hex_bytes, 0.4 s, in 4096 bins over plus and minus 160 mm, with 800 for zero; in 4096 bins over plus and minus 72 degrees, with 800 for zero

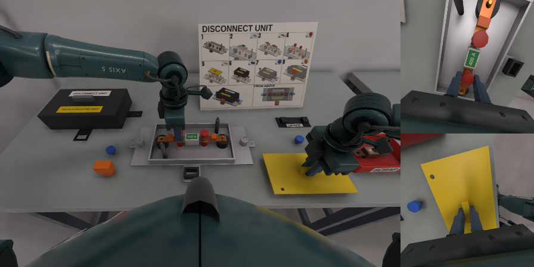R 302 420 224, 0 100 0, 2 0 -100, 13. L -67 398 337, -2 100 0, 6 0 -100, 28. Base. Head 0 50. Camera 458, 0 77 64, 100 0 0

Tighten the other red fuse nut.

800800800800800800FFE8007FC7FE8057FE8C0D87800800800800800
